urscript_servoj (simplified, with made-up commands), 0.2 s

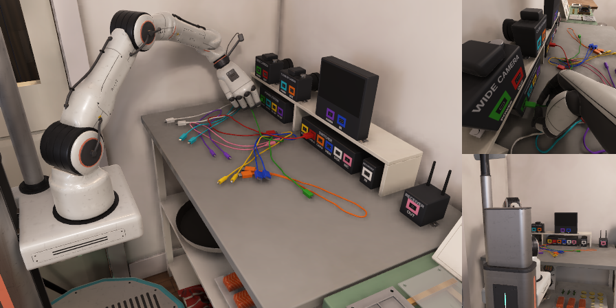R joints -37 44 68 -63 82 133, 742 321 890, 51 18 -84, 0 -98 -21, 0, tips 24 53 155, 26 79 157, 9 62 105, -14 57 94, -30 55 85. Torso joints 436. Base. Camera 55 -946 1504, 36 78 -51, 91 -42 -1
servoj([-0.6527, 0.7744, 1.1944, -1.1068, 1.4231, 2.3176])
rq_move(255)
set_thumb([0.024, 0.053, 0.155])
set_index([0.026, 0.079, 0.157])
set_middle([0.009, 0.062, 0.105])
set_ring([-0.014, 0.057, 0.094])
set_little([-0.030, 0.055, 0.085])
set_torso([0.436])
set_base([0.000, 0.000, 0.0000])

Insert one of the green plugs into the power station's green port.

servoj([-0.6544, 0.7842, 1.1762, -1.1083, 1.4317, 2.3101])
set_thumb([0.027, 0.075, 0.142])
set_index([0.030, 0.057, 0.143])
set_middle([0.009, 0.061, 0.100])
set_ring([-0.014, 0.057, 0.090])
set_little([-0.029, 0.055, 0.081])
set_base([0.000, 0.000, 0.0002])
